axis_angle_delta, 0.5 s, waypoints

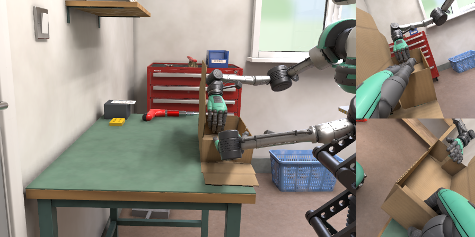R 522 -134 809, 0 0 -100, -14 99 -1, 3, tips 15 39 122, 17 57 125, 4 56 125, -12 55 122, -27 55 110. L 485 209 803, -28 -50 -82, -15 86 -48, 28, tips 55 -104 74, 26 -141 100, 4 -153 102, -18 -145 98, -41 -125 81. Base. Camera 624 1189 1152, 5 -97 -22, -100 -6 2

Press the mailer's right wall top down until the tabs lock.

right position: 0.0 -0.1 -0.4; rotation: -0.18 -0.22 -0.96 0.2; gripper: 0.0; thumb: 0.5 2.8 -1.4; index: 0.3 -2.0 -0.9; middle: 0.1 -1.0 -0.5; ring: 0.0 -0.3 -0.2; little: 0.0 0.0 0.0
left position: 0.0 0.0 2.6; rotation: 0.79 0.59 0.17 0.7; gripper: 2.8; thumb: 0.1 0.0 0.0; index: 0.0 -0.2 -0.3; middle: 0.0 0.0 0.0; ring: 0.1 0.1 0.1; little: 0.2 0.4 0.6
base: 0.0 0.0 0.0
